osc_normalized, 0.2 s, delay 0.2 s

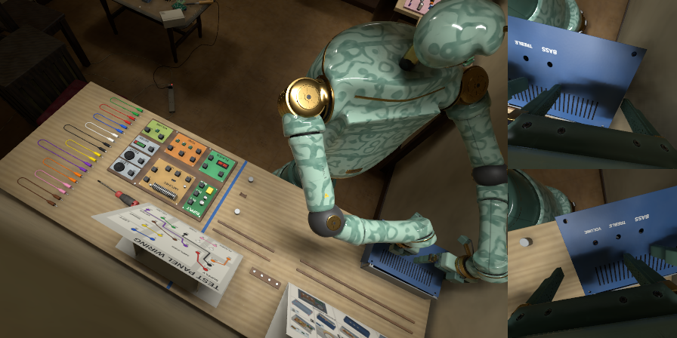R 398 87 108, 1 11 -99, 62 78 9, 110. L 507 225 99, -8 -9 -99, 61 78 -12, 110. Base. Camera 464 -503 1034, -42 17 -89, 20 98 10

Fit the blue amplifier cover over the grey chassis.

[0.010, 0.023, -0.010, 0.048, 0.020, 0.000, -1.00, -0.012, 0.008, 0.003, 0.038, 0.061, 0.001, -1.00, 0.000, 0.000, 0.000]
